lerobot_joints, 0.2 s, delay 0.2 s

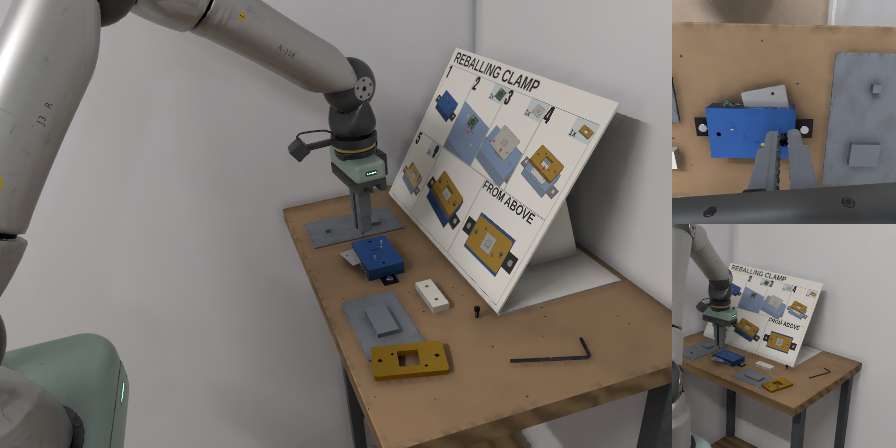R joints -41 37 -15 91 12 53 15, 528 280 60, 0 0 -100, -11 99 0, 7. Torso joints 488. Camera 332 -482 482, 17 86 -47, 96 -25 -11
{"j1.pos": -40.6, "j2.pos": 37.1, "j3.pos": -15.5, "j4.pos": 91.4, "j5.pos": 11.7, "j6.pos": 53.2, "j7.pos": 14.8, "grip.pos": 7, "t1.pos": 488.5}

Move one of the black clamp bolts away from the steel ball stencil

{"j1.pos": -36.5, "j2.pos": 47.2, "j3.pos": -16.1, "j4.pos": 76.9, "j5.pos": 14.0, "j6.pos": 57.7, "j7.pos": 11.5, "grip.pos": 4, "t1.pos": 488.4}
